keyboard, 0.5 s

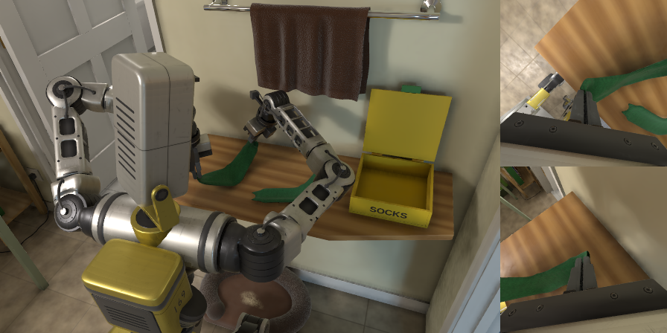R -47 723 1038, -38 84 39, 72 0 70, 2. L -215 721 868, 1 100 3, 96 -2 28, 3. Base. Camera 816, -5 63 78, 100 8 0

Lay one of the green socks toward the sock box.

R> d109 r15 s54 k5 e7 l3 x2 L> d93 r14 s28 i4 e8 l1 x2
